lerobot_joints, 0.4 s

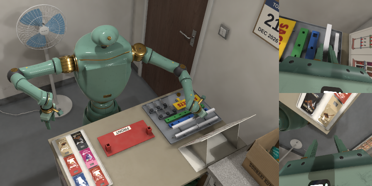R joints 135 83 -119 118 -121 114 -64, 399 -408 175, 0 1 -100, 87 -49 0, 55. L joints 73 57 -72 74 81 -126 -21, 515 587 62, -12 69 -71, 98 18 1, 16. Torso joints 277. Base. Camera 1577 -382 1543, -65 29 -70, 34 94 7
{"right_j1.pos": 135.4, "right_j2.pos": 82.6, "right_j3.pos": -118.9, "right_j4.pos": 117.9, "right_j5.pos": -120.7, "right_j6.pos": 114.0, "right_j7.pos": -63.7, "right_grip.pos": 50, "left_j1.pos": 73.1, "left_j2.pos": 57.5, "left_j3.pos": -71.6, "left_j4.pos": 74.2, "left_j5.pos": 81.5, "left_j6.pos": -126.0, "left_j7.pos": -20.8, "left_grip.pos": 14, "t1.pos": 277.2, "forward.pos": 0.0, "left.pos": 0.0, "turn_left.pos": 0.0}

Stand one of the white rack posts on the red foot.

{"right_j1.pos": 135.4, "right_j2.pos": 82.7, "right_j3.pos": -118.9, "right_j4.pos": 117.9, "right_j5.pos": -120.7, "right_j6.pos": 114.0, "right_j7.pos": -63.7, "right_grip.pos": 50, "left_j1.pos": 74.2, "left_j2.pos": 57.9, "left_j3.pos": -71.0, "left_j4.pos": 74.9, "left_j5.pos": 83.3, "left_j6.pos": -128.4, "left_j7.pos": -20.3, "left_grip.pos": 0, "t1.pos": 277.2, "forward.pos": 0.0, "left.pos": -0.1, "turn_left.pos": 0.0}
